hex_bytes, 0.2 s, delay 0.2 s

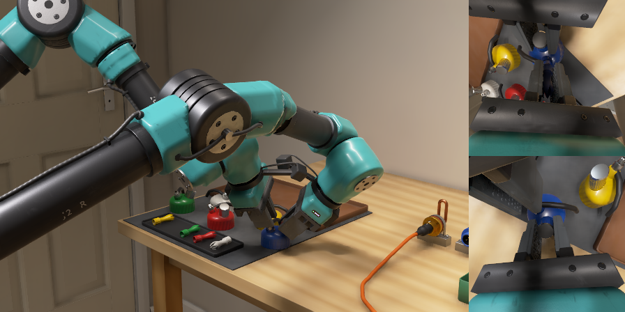R 106 467 1194, -61 73 32, 23 -23 95, 21. L 55 444 1184, 34 88 34, -30 44 -85, 14. Camera 1366, 0 26 97, 100 1 0

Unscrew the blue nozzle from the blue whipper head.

800800800800800800FFF7FE8037FD7FF8042F6FED
